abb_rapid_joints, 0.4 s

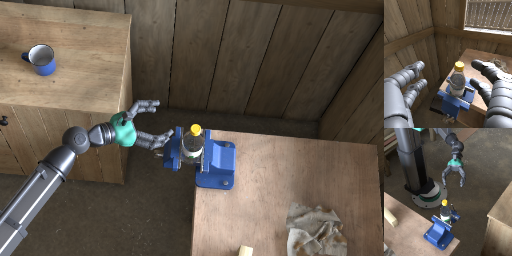R joints 28 117 134 -61 -37 156, 805 -553 1216, 45 -84 -29, -88 -47 0, 79, tips 18 -48 147, 18 48 147, -18 48 147, -18 -48 147. Torso joints 958. Camera 121 -580 2679, 42 -4 -91, 7 -99 7
MoveAbsJ [28.2,117.3,133.8,-61.3,-37.4,156.4], vmax, fine, tool0;
g_MoveTo 79.3;
Set_thumb [18.4,-47.6,146.6];
Set_index [18.4,47.7,146.9];
Set_middle [-18.4,48.1,146.8];
Set_ring [-18.4,-48.1,146.9];
Set_torso [958.0];

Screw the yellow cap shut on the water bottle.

Stop;
